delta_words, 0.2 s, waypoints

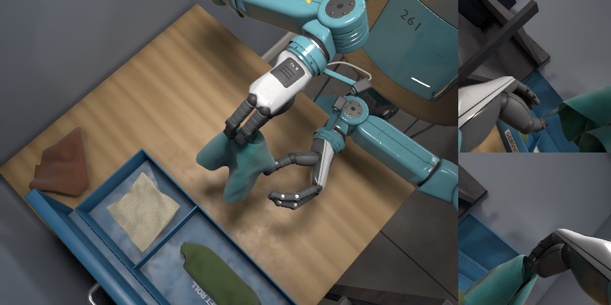R 25 561 199, -49 77 -42, -58 -64 -50, 1, tips 15 41 124, 21 58 125, 4 56 126. L 88 708 157, -97 -7 -23, -23 0 97, 31, tips 15 -24 124, 21 -70 125, 4 -70 125. Base. Camera 1773, 1 96 29, 100 -1 0

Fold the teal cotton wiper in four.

R right 0 close 1t501517493i499491496m501493496 L left 10 up 2 away 6 tipnear 1 ccw 3 close 1t500500500i500499500m500499500 B500500500
